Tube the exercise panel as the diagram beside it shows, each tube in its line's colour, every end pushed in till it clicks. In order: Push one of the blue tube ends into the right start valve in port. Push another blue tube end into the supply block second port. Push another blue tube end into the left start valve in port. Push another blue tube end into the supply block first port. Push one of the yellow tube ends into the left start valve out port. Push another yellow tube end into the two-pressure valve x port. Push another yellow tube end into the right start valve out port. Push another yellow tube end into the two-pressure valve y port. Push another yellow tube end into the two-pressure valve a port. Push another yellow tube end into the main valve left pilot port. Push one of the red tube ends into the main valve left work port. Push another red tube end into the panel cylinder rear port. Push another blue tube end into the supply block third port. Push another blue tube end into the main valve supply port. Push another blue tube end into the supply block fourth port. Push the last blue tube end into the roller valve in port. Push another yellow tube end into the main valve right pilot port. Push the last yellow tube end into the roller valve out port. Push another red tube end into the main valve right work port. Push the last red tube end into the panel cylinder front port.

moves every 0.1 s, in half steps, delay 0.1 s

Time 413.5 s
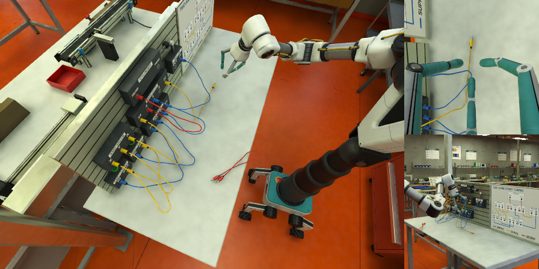C561 R531680440478593528558535427036t500476699i521512699m479512699e623656446

R450588530482592491500e445456493
R448588533488596497500e445444501
R450580534494596501500e441456484
R456564529506586502500
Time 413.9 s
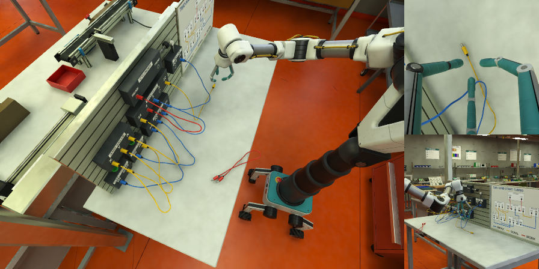C561 R523696445498597525513526404036t500476699i521512699m479512699e613650443

R463548521513572501500
R473532513517552499500
R480520509514538500500
R491510504
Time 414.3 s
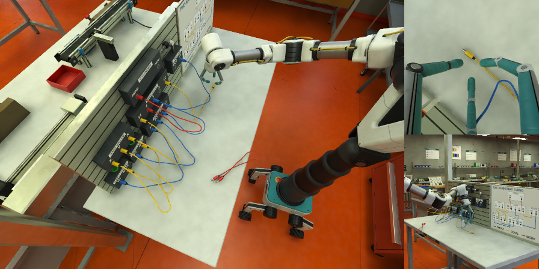C561 R518704450510595530474532409036t500476699i521512699m479512699e603647436

R497502501504510500500
R501498498
hold
hold
